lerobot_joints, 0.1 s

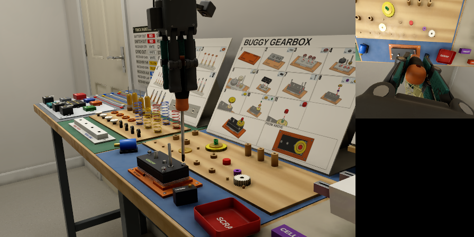R joints 104 41 76 107 -81 -82 -83, 715 -124 203, 0 0 -100, -54 -84 0, 30. Torso joints 709. Camera 213 -556 291, 73 64 -24, 65 -76 -6
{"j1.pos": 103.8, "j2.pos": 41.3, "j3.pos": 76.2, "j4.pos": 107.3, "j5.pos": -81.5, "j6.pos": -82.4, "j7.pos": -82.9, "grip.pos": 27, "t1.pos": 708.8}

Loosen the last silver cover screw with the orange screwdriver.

{"j1.pos": 104.8, "j2.pos": 41.2, "j3.pos": 74.9, "j4.pos": 107.5, "j5.pos": -81.0, "j6.pos": -81.6, "j7.pos": -57.0, "grip.pos": 19, "t1.pos": 709.0}
